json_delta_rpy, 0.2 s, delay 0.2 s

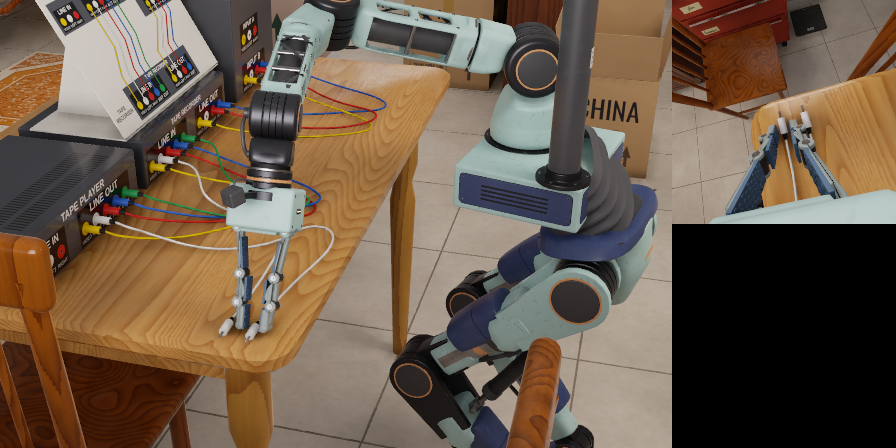R 196 638 784, -9 41 -91, 98 21 0, 21. Base. Camera -494 1634 1571, 43 -77 -47, -88 -48 -1

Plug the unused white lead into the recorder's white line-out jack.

{"arm": {"position": {"x": -0.6, "y": 0.3, "z": 0.5}, "grip": 0.00}}
